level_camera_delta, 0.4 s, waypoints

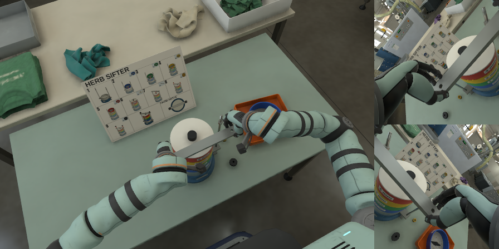R 119 739 366, 0 100 0, -53 0 85, 24, tips 14 22 104, 19 58 105, 4 58 104. L -78 740 270, 0 100 0, 35 0 -94, 24, tips 15 -21 104, 24 -58 105, 3 -57 104. Base. Camera 1062, -3 89 46, 100 3 0

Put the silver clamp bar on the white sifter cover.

R472484557500500500486t502532486i498478492m500490496 L472484557500501500485t500470487i492522492m501507497 B500500500
